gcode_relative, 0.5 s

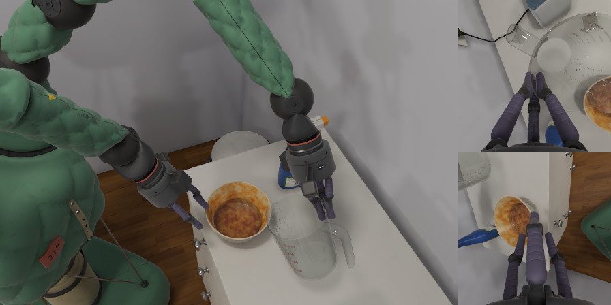R 434 140 113, 55 10 -83, -27 -92 -29, 45. L 690 214 188, 50 -29 -82, -68 -71 -16, 7. Camera 669 -228 880, -24 57 -78, 92 40 1

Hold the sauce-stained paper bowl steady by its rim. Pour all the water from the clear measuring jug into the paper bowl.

T1 G91 G1 X-25.6 Y-14.9 Z41.0
T2 G91 G1 X44.0 Y13.6 Z-6.5 A3.0 B16.8 C9.1 S0.0
